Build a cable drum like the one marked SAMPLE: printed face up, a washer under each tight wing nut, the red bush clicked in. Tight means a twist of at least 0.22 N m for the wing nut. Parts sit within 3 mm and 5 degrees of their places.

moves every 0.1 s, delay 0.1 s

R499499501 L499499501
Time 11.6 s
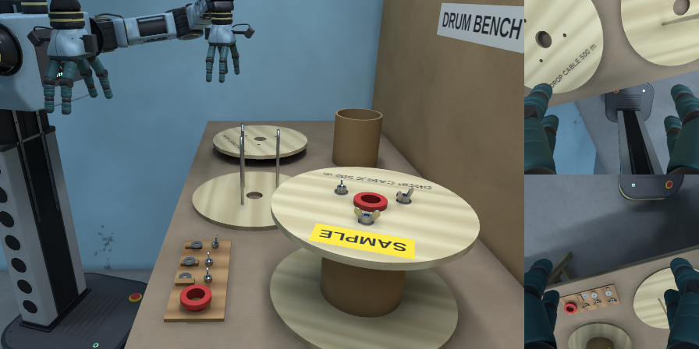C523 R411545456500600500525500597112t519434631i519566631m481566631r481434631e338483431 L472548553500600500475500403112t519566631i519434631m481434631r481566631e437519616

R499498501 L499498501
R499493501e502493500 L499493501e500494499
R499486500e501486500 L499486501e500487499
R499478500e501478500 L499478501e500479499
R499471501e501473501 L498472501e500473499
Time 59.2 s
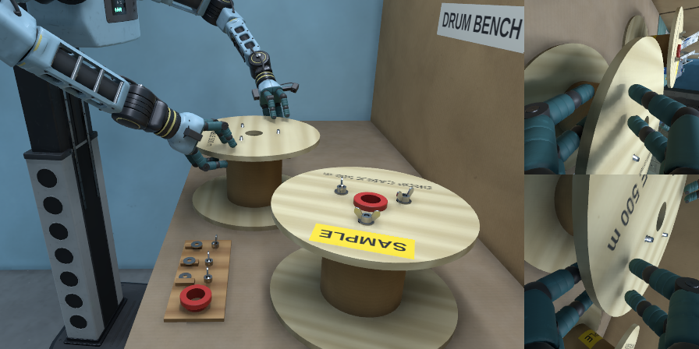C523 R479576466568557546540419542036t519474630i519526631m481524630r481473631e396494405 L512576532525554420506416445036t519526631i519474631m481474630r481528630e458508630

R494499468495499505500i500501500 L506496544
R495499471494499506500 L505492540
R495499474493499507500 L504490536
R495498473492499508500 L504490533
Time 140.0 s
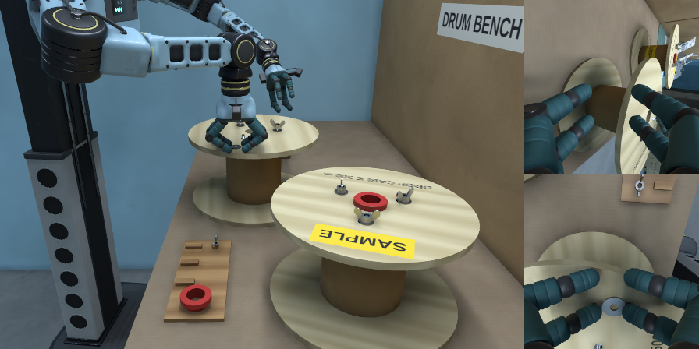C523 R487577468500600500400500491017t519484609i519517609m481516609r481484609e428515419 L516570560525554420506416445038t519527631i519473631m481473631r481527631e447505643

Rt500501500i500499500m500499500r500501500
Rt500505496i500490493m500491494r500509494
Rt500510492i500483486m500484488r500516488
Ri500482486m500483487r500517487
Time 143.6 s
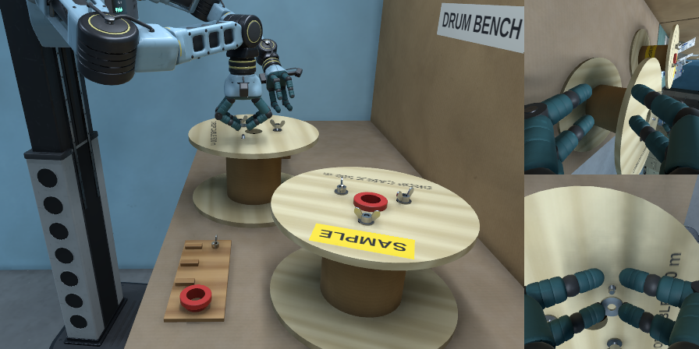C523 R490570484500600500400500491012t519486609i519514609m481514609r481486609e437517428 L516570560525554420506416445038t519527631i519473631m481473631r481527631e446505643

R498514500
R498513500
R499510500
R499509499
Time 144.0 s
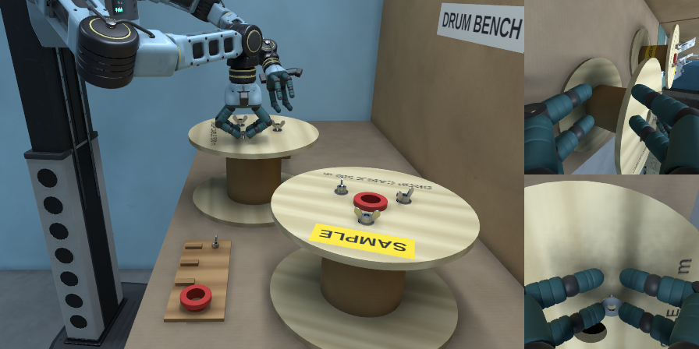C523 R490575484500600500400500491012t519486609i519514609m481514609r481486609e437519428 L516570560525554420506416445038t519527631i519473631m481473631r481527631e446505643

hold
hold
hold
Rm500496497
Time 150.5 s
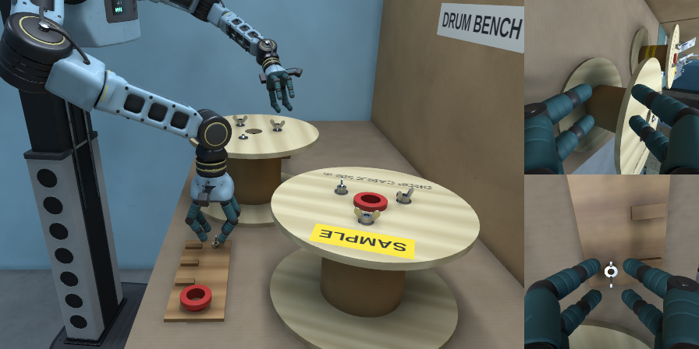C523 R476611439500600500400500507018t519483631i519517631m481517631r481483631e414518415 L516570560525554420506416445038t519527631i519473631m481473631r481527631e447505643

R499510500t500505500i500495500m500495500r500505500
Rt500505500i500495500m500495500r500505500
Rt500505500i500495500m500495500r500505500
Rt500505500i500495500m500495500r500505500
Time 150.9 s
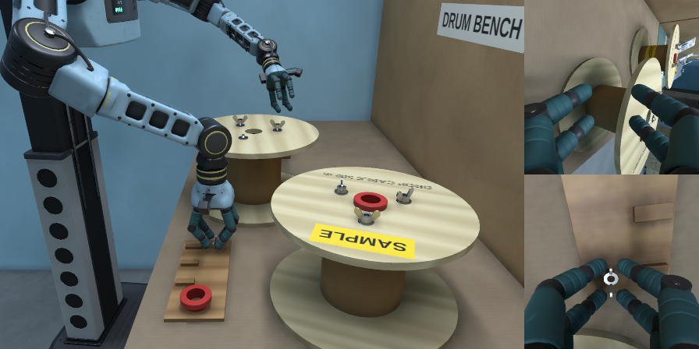C523 R476614439500600500400500507006t519489631i519512631m481511631r481489631e415519416 L516570560525554420506416445038t519527631i519473631m481473631r481527631e446505643

Rt500505500i500495500m500495500r500505500
Rt500505500i500495500m500495500r500505500
Rt500502499i500498499m500497499r500502499
Rt500506496i500490495m500490495r500509495
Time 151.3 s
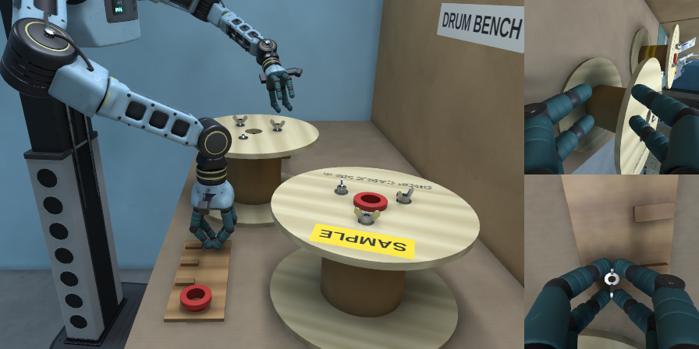C523 R476614439500600500400500507000t519493632i519509632m481508632r481492632e415519416 L516570560525554420506416445038t519527631i519473631m481473631r481527631e446505643

R499497500t500511494i500483491m500484491r500516491
R499491501t500512494i500481490m500482490r500519490
R500480502500499500500
R500468504500496500500
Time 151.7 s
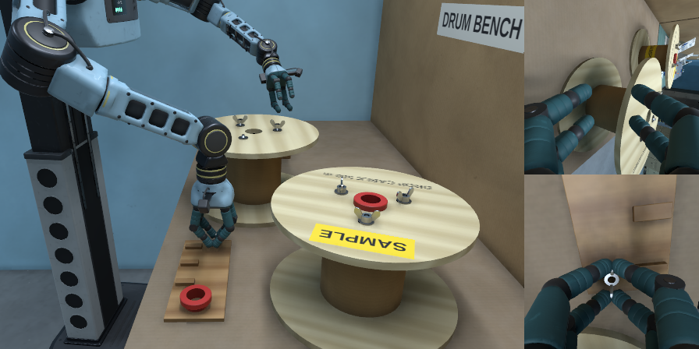C523 R476612439500600500400500506000t519494630i519508631m481506631r481493630e414518415 L516570560525554420506416445038t519527631i519473631m481473631r481527631e447505643

R500455507500491500500
R501443510501486500500
R501435514501482500500
R501431516500480500500
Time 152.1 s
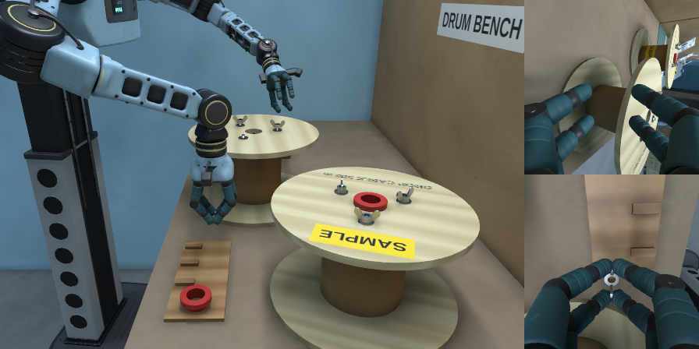C523 R477595442500600500400500494000t519494630i519508631m481506631r481493630e412511411 L516570560525554420506416445038t519527631i519473631m481473631r481527631e446505643

R502431519500479501500
R503433524500477501500
R505439533500476501500e516490501
R506448545500474501500
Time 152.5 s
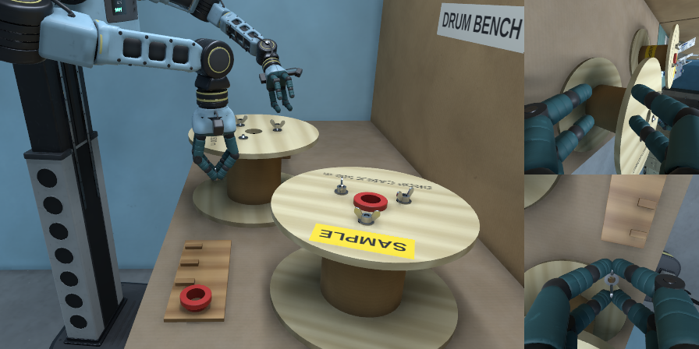C523 R478573449501600500405501470000t519494630i519507631m481506631r481493630e413505409 L516570560525554420506416445038t519527631i519473631m481473631r481527631e447505643

R508461556500474501500
R509476564500475501500
R510489568500477500500
R510497569500479500500
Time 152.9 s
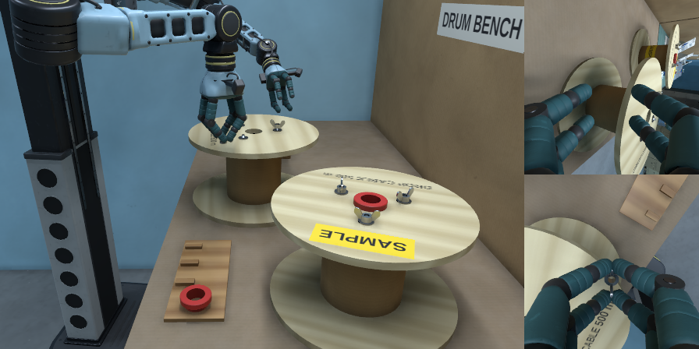C523 R481564468500600499417500444000t519494630i519507631m481506631r481493630e426509416 L516570560525554420506416445038t519527631i519473631m481473631r481527631e447505643

R509501565501481500500
R508501557501483500500
R505502544501487500500
R503501531500491499500
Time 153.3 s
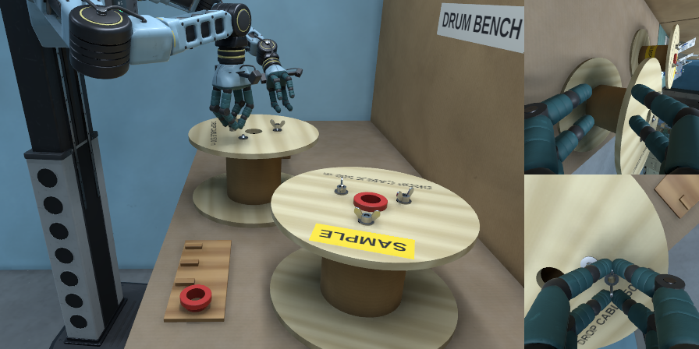C523 R484564488499600500430499429000t519494630i519508631m481506631r481493630e438515427 L516570560525554420506416445038t519527631i519473631m481473631r481527631e446505643

R501500519500494499500
hold
hold
hold
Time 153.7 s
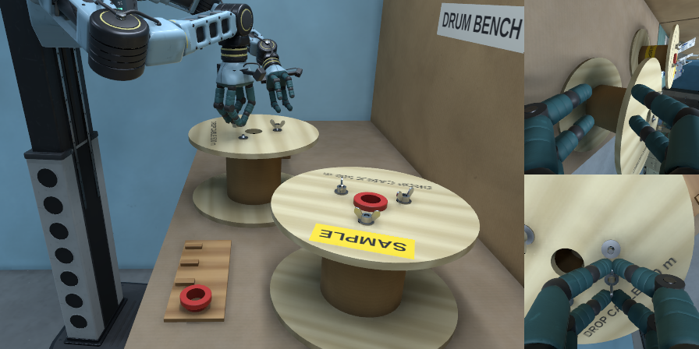C523 R485564493500600499434500425000t519494630i519507631m481506631r481493630e441516430 L516570560525554420506416445038t519527631i519473631m481473631r481527631e446505643

R499500500501500500500
hold
R500500499
R503501496
R507503492
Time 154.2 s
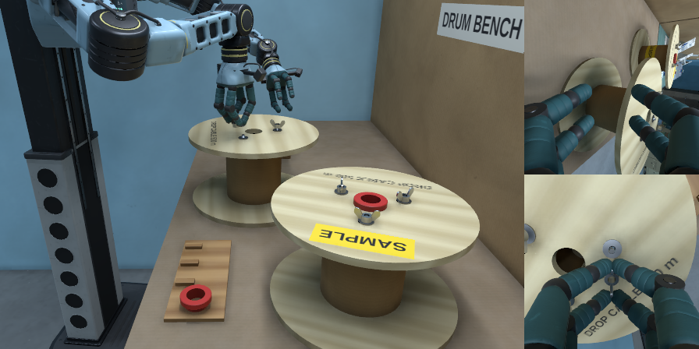C523 R485565493500600500434500425000t519494630i519507631m481506631r481493630e441516430 L516570560525554420506416445038t519527631i519473631m481473631r481527631e446505643

R511506489
R512508488
R509509491
R504509494
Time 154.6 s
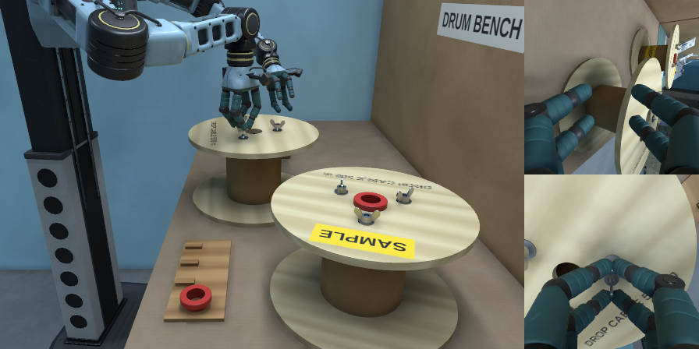C523 R489567489500600500433500425000t519494630i519508631m481506631r481493630e441516430 L516570560525554420506416445038t519527631i519473631m481473631r481527631e446505643

hold
R499503499500502500500
R499501500500521500500
R499501500500544500500
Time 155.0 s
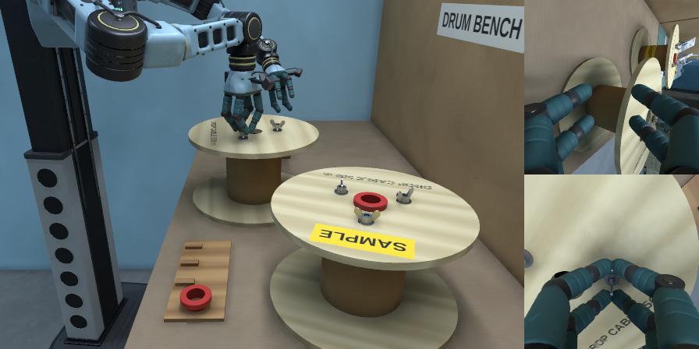C523 R489568489500600500430500429000t519494630i519507631m481507631r481493630e440516430 L516570560525554420505416445038t519527631i519473631m481473631r481527631e446505643

R499501499500562500500
R499501499500571500500
R499501499500574500500
R499501500500575500500
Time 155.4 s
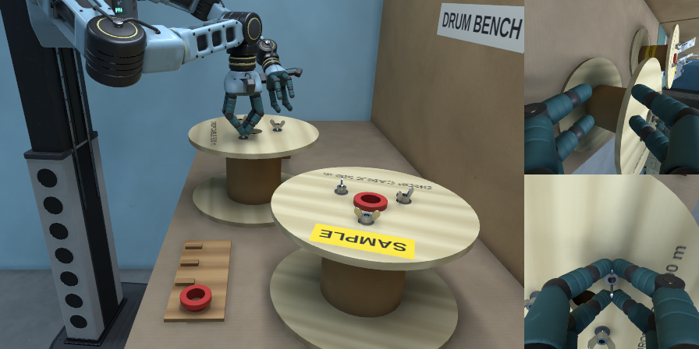C523 R489568489500600500400500493000t519494630i519507631m481507631r481493630e439519431 L516570560525554420506416445038t519527631i519473631m481473631r481527631e446505643

R499501500500575500500
R499501500500575500500
R499501500500575500500
R499501500500575500500
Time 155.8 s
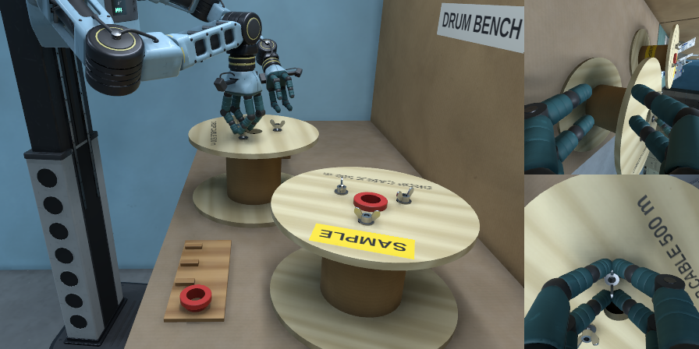C523 R489568489500600500428500570000t519494630i519507631m481507631r481493630e438523433 L516570560525554420506416445038t519527631i519473631m481473631r481527631e446505643

R499501500500575500500
R499500500500573500500
R499499500500554500500
R499497500500532500500
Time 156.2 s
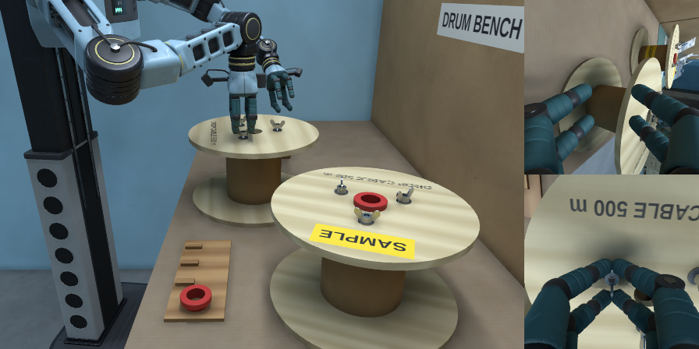C523 R489568489500600500498500600000t519494631i519507630m481507631r481493630e436528435 L516570560525554420506416445038t519527631i519473631m481473631r481527631e446505643

hold
hold
hold
hold
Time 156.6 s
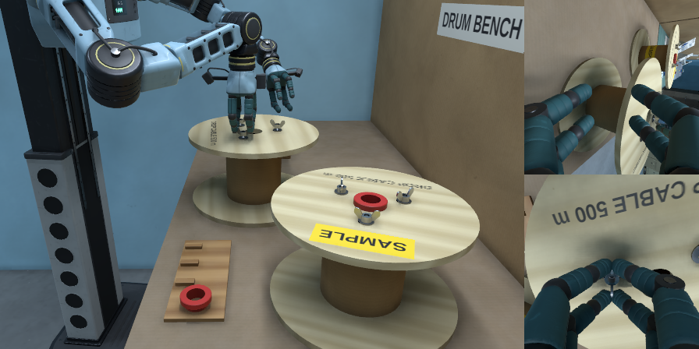C523 R489568489500600500510500600000t519494631i519507631m481507631r481493631e436529436 L516570560525554420506416445038t519527631i519473631m481473631r481527631e446505643

Rt500509496i500485492m500485492r500514493
R499498500t500503499i500494498m500494498r500505498
Rt500499500i500501500m500501500r500499500
R499497500t500497500i500503500m500503500r500497500
R499493500t500496500i500505500m500505500r500496500
R499489500500499500500t500488500i500512500m500512500r500488500
R501485500497497502500i500510500m500510500r500490500
